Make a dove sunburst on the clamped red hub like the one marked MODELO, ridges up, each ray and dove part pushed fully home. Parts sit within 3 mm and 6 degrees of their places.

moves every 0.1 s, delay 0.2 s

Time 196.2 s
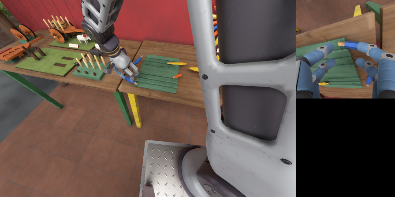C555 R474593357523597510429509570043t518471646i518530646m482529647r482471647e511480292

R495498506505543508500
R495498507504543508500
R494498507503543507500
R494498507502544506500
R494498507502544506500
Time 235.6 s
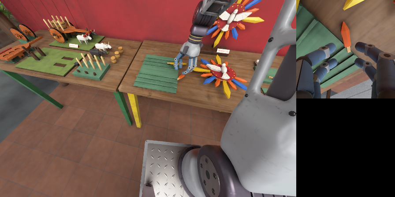C555 R553593373489598485559494419036t518474647i518526647m482527647r482474647e554479305

hold
hold
hold
R496508491506494498500t500504500i500496500m500496500r500504500
R492518483511490495500t500503499i500495499m500496499r500504499
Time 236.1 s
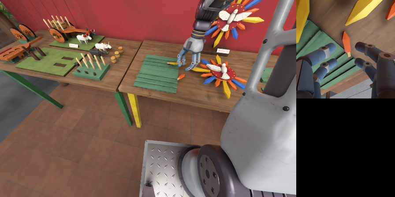C555 R556593376491598484559492419036t518474647i518526647m482527647r482474647e554480307

R491525483512489494500t500507498i500489497m500490497r500511497
R494529489510491495500t500501500i500499500m500498500r500501500
R497522494506495497500t500503500i500496499m500496500r500504500
R499513497t500498501i500504501m500503501r500496501
R504505496m500502501
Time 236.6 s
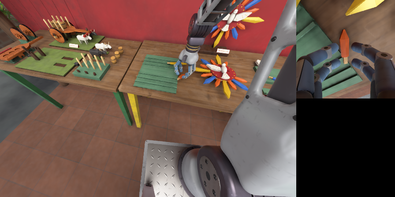C555 R553606369500600500570500429024t518479646i518519646m482520646r482480646e551477301

R508501492r500497501
R511500489
R512500489
R510500490
R507500493
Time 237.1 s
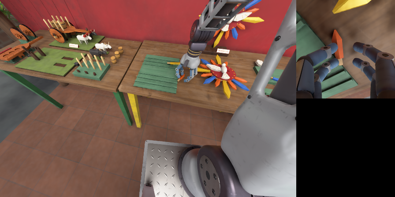C555 R558606365500600500570500429028t518478646i518522646m482522647r482477647e553476299

hold
R501500499
hold
hold
R500490500t500496500i500504500m500504500r500497500
R500479500r500496500
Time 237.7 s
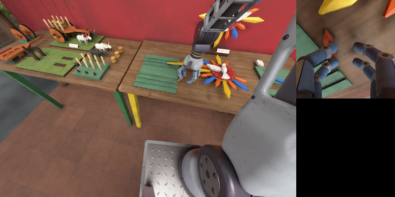C555 R559606363500600500570500429029t518478646i518523646m482522647r482477647e553475298

R501468504
R502466508
R503481510
R503499511
R502506508
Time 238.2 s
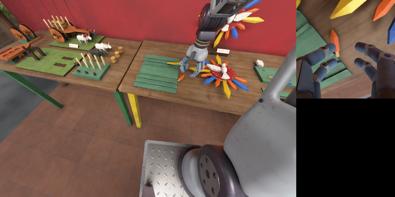C555 R560593366500600500570500429036t518474646i518526646m482526647r482473647e553472292

hold
hold
hold
R494511504501496504500t500501500i500498500m500498499r500503499
R489523507503493507500t500505499i500493499m500492498r500509498
R489531507503493508500t500501500i500499500m500499500r500502500
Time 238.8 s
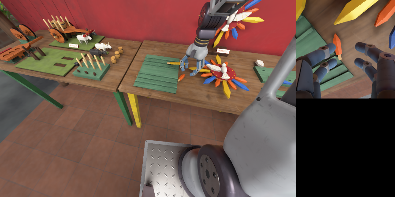C555 R560595368500600500571500429036t518474646i518526646m482526647r482473647e554474295

R491530504503495506500r500499500
R495524503501497503500
R498513501
R499505500
hold
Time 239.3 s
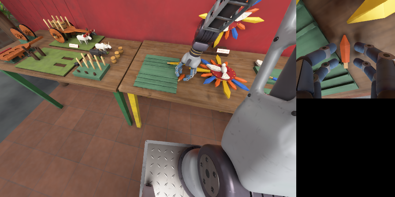C555 R555609371489599503577510437033t518475646i518525646m482524646r482476646e555479304

R500500500
hold
Rt500501500i500499500m500499500r500501500
Rt500504500i500496500m500495500r500504500
hold
Rt500504500i500496500m500495500r500504500
Rt500504500i500496500m500495500r500504500
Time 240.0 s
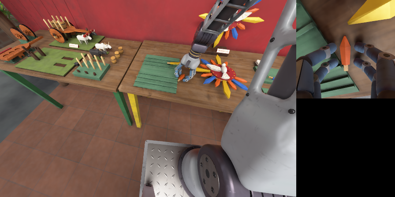C555 R555609371489599503577510437029t518477646i518523646m482522646r482477646e555479304

Rt500504500i500496500m500495500r500504500
Rt500504500i500496500m500495500r500504500
Rt500504500i500496500m500495500r500504500
Rt500504500i500496500m500495500r500504500
Rt500502500i500496500m500498500r500504500
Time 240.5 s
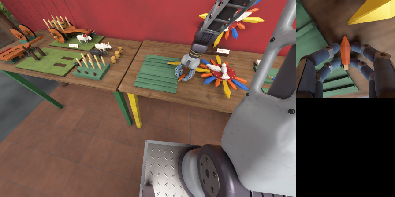C555 R555609371489599503577510437017t518484646i518517646m482515647r482484646e555479304

Rt500499500i500501500m500501500r500504501
Rm500501500r500504501
Rr500505500
Rt500506498i500490497m500490496r500509496
R500500500
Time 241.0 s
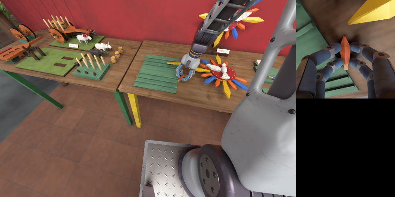C555 R555609371489599503577510437017t518484646i518517647m482515647r482488647e555479304

R500496500
R500490500t500503499i500494498m500492497r500508496
R500477500t500503499i500494498m500491497r500510496
R501464500500501500500t500504499i500492497m500490496r500511495
R505453500500504500500t500504498i500491496m500489495r500513494
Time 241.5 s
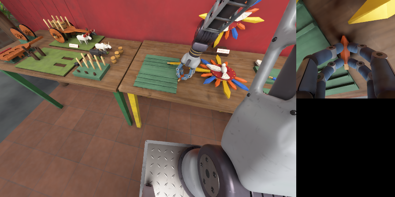C555 R555606371489599503577510436005t518489645i518511645m482511646r482489647e555477301

R512451501499507500500t500505498i500490496m500488495r500515493
R529464502498510499500i500489495m500487494r500516492
R547480503498512498500t500505498i500488495m500485494r500517492
R556492503498512498500t500504498i500491495m500484492r500518491
R557497503498512499500t500505497i500491495m500483491r500520490
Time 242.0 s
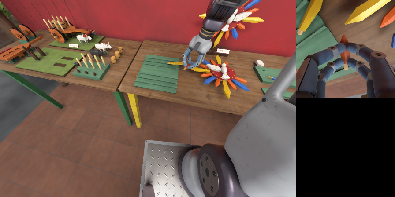C555 R564585372491600503569509428000t518493644i518506643m482511646r482488647e557472291

R557501504498512498500t500506497i500490495m500481491r500521490
R557501504499512498500t500507497i500489494m500480490r500522489
R557501503499512498500t500508496i500488493m500479489r500523488
R558500503499513498500i500487493m500478488r500524487
R557500503499513498500t500502499i500495497m500486493r500516492
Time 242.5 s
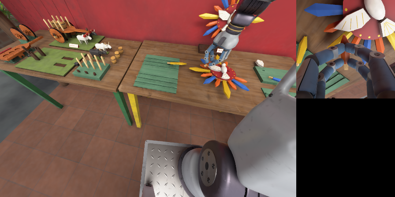C555 R598584373494600502549505413000t518494643i518505643m482511646r482488647e569476296

R557500503499512498500t500495502i500505502m500496498r500506497
R557500503499512497500t500494502i500507502m500497499r500504498
R557501504499512497500i500506502m500497499
R556503504499512498500t500509496i500487494m500480491r500520490
R554508503499511498500t500518490i500475485m500470482r500530482
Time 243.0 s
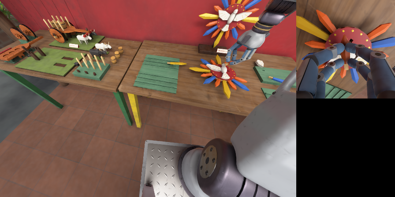C555 R626584375497600501530502405004t518489645i518509644m482511646r482489646e583484301

R541523502500508498500t500518491i500475486m500469482r500531482
R525536501500505499500t500511494i500484491m500472484r500529484
R510533501500502499500t500504498i500493497m500480490r500520490
R501521500t500497501i500503501m500490496r500510496
R498511500t500493502i500509503m500497498r500504498
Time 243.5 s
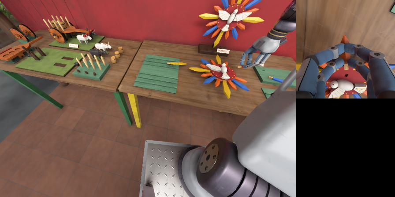C555 R647595376499600500515500401000t518493643i518504642m482511646r482489646e595494308

R499506500i500509503m500497499
Rt500501499i500499499m500489495r500511495
Rt500516492i500478488m500472484r500528484
Rt500525485i500466477m500461473r500539473
Rt500520488i500472481m500460472r500539472
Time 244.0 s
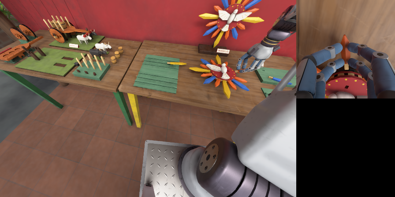C555 R647599376500600500515500401004t518489644i518509643m482512646r482489646e595495308

Rt500514492i500481488m500466479r500533479
Rt500507496i500490494m500474486r500525486
R500501500t501500500i500499500m500483493r500516493
Rt500493503i500508504m500493498r500506498
Rt500492503i500511505m500496499r500503499
Rt500497500i500504501m500491496r500509496
Rt500514493i500482489m500474485r500527485
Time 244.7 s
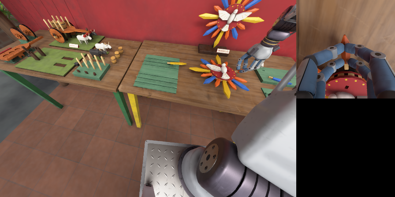C555 R647599376500600500515500401002t518489644i518507643m482511646r482489646e595495309

Rt500527484i500465475m500460471r500540471
Rt500524485i500467476m500457467r500543467
Rt500516490i500477485m500463474r500538474
Rt500509495i500486493m500470482r500530482
Rt500503498i500495498m500478488r500522488
Rt500496501i500504502m500488494r500512494
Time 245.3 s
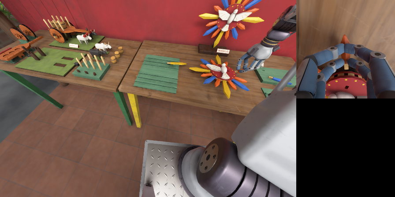C555 R647599376500600500515500401000t518493642i518503640m482511646r482489646e595495309

Rt500491503i500512505m500497498r500504498
Rt500492503
Rt500504499i500495498m500484492r500517492
Rt500520490i500473484m500467480r500532480
Rt500529483i500462472m500457468r500542468
R500499500t500520487i500473480m500458470r500541470
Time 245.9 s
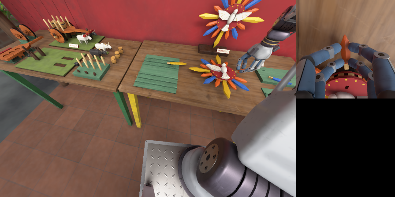C555 R647599376500600500515500401003t518489643i518508643m482512646r482489646e595495309

R506493502t500513493i500482489m500465478r500535478
R514486505t500506496i500490495m500473485r500527485
R529493510t500500499i500499500m500482491r500518491
R542507515t500493503i500508504m500492497r500508497
R537523514t500491504i500513506m500496499r500503499
